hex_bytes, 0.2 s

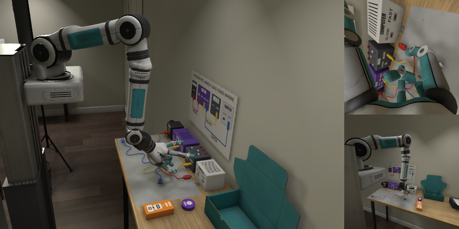R 38 662 1026, 68 70 21, -71 57 40, 98, tips 0 -124 124, 25 -8 147, -12 -17 93, -15 21 147, -111 -36 130. Base. Camera 745, 2 37 93, 100 -5 0

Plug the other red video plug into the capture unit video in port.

7DF7D584C7C4791776621800800800800800800800800800800800800800800800800800800
